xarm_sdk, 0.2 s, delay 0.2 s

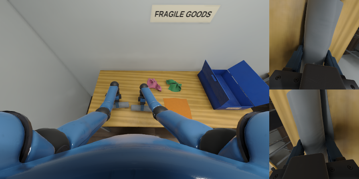R 426 -76 33, -56 4 -83, 82 -7 -56, 55. L 458 172 36, -47 -4 -88, -88 -9 47, 56. Base. Head 0 58. Camera 99 0 902, 53 0 -85, 0 -100 0
right.set_servo_cartesian([425.6, -76.3, 33.0, -145.8, 0.3, 85.3])
right.set_gripper_position(502)
left.set_servo_cartesian([458.3, 172.4, 36.1, 151.7, 0.3, -84.5])
left.set_gripper_position(507)
base.move(0.0, 0.0, 0.0)
head.move(-0.1, 57.9)

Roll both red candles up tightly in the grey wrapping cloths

right.set_servo_cartesian([424.0, -76.9, 28.7, -146.0, 0.3, 85.3])
right.set_gripper_position(424)
left.set_servo_cartesian([456.5, 172.5, 35.2, 146.1, 0.4, -84.6])
left.set_gripper_position(437)
